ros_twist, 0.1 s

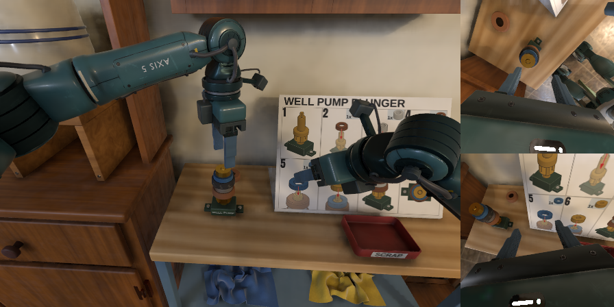R 483 -152 163, 66 25 -71, 35 -94 0, 70. L 501 41 196, 1 0 -100, -91 -40 -1, 62. Base. Camera 118 5 442, 84 5 -54, 6 -100 0

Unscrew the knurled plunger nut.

right_twist: {linear: {x: 0.000, y: 0.000, z: 0.000}, angular: {x: 0.00, y: 0.00, z: 0.00}}
right_gripper: {position: 0.070}
left_twist: {linear: {x: 0.087, y: 0.024, z: -0.051}, angular: {x: 0.00, y: 0.00, z: 0.00}}
left_gripper: {position: 0.062}
cmd_vel: {linear: {x: 0.000, y: 0.000}, angular: {z: 0.00}}
